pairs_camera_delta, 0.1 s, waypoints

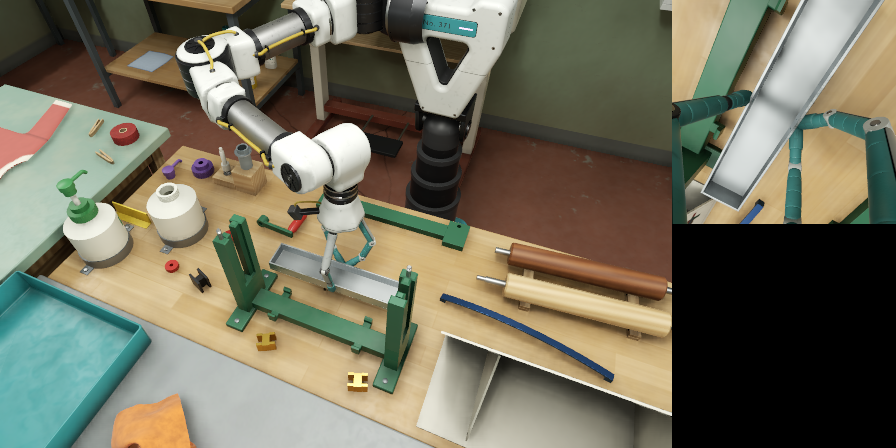R 10 97 932, 1 73 69, 41 -63 66, 42, tips 0 -43 199, 5 19 193, -5 19 193. Base. Camera 830, -5 -66 -75

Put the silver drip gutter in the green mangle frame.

position x=-7 y=+6 z=-5 rotation rx=-0.5 ry=-0.2 rz=-0.3 grip=-15 thumb thumb_x=+0 thumb_y=+43 thumb_z=-13 index index_x=-18 index_y=-27 index_z=-11 middle middle_x=+18 middle_y=-27 middle_z=-11 | base forward=+0 left=+1 turn_left=+0.0
